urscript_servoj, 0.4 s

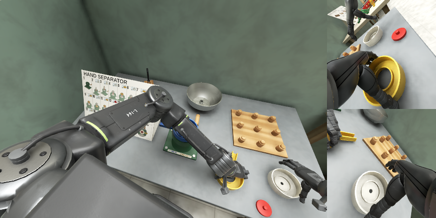R joints 85 76 -125 103 69 -16 13, 458 -359 825, 0 0 -100, 90 44 0, 81, tips 13 -28 92, 18 106 93, 4 107 94, -11 107 91, -25 102 73. L joints 71 2 -117 93 30 -41 64, 374 -158 785, 0 0 -100, -49 87 0, 81, tips 13 21 97, 17 -101 97, 3 -102 98, -10 -99 97, -24 -96 80. Torso joints 750. Base. Head 28 50. Camera 121 33 1416, 56 30 -77, 47 -88 0
servoj([1.4906, 1.3314, -2.1760, 1.7913, 1.1964, -0.2733, 0.2273]) # right
rq_move(0) # right
set_thumb([0.013, -0.028, 0.092]) # right
set_index([0.018, 0.106, 0.093]) # right
set_middle([0.004, 0.107, 0.094]) # right
set_ring([-0.011, 0.107, 0.091]) # right
set_little([-0.025, 0.102, 0.073]) # right
servoj([1.2373, 0.0279, -2.0490, 1.6159, 0.5320, -0.7171, 1.1092]) # left
rq_move(0) # left
set_thumb([0.013, 0.021, 0.097]) # left
set_index([0.017, -0.101, 0.097]) # left
set_middle([0.003, -0.102, 0.098]) # left
set_ring([-0.010, -0.099, 0.097]) # left
set_little([-0.024, -0.096, 0.080]) # left
set_torso([0.750])
set_base([0.000, 0.000, 0.0000])
set_head([0.4856, 0.8799])

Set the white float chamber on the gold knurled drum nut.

servoj([1.3589, 1.3183, -2.0803, 1.7776, 0.9100, -0.2718, 0.5451]) # right
set_ring([-0.011, 0.106, 0.092]) # right
set_little([-0.026, 0.103, 0.073]) # right
servoj([1.2542, 0.0337, -2.0472, 1.6336, 0.5477, -0.7172, 1.1007]) # left
set_thumb([0.013, 0.016, 0.099]) # left
set_index([0.017, -0.097, 0.099]) # left
set_middle([0.003, -0.098, 0.099]) # left
set_ring([-0.010, -0.098, 0.098]) # left
set_little([-0.024, -0.093, 0.082]) # left
set_base([0.000, 0.000, -0.0002])
